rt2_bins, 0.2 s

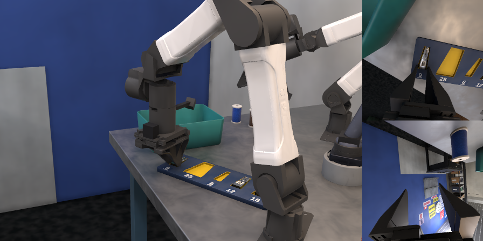R 359 -299 110, 90 10 -43, -15 98 -10, 75. L 356 158 22, 0 0 -100, -99 15 0, 24. Camera -82 981 453, 43 -84 -34, -89 -46 2

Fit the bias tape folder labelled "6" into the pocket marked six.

0 128 128 128 128 128 128 0 129 128 128 126 127 129 238
